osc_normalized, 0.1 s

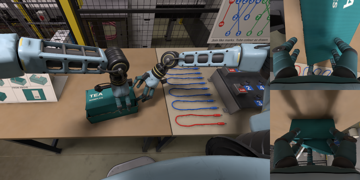R 438 -130 82, 0 59 -80, -100 1 0, 73, tips 19 -45 131, 19 45 131, -19 43 132, -19 -42 132. L 404 -41 111, 2 0 -100, 100 -1 2, 95, tips 19 57 131, 19 -54 131, -19 -54 131, -19 57 131. Base. Camera 124 -21 565, 56 -16 -81, -28 -96 0

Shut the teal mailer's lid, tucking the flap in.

[-0.004, -0.043, 0.018, 0.000, 0.000, 0.000, -0.32, 0.000, 0.000, 0.000, 0.000, 0.000, 0.000, 0.000, 0.008, 0.001, 0.000, -0.015, 0.000, -0.011, 0.000, -0.022, 0.000, 0.000, 0.000, -0.70, 0.000, 0.000, 0.000, 0.000, 0.000, 0.000, 0.000, 0.000, 0.000, 0.000, 0.000, 0.000, 0.000, 0.000, 0.000]
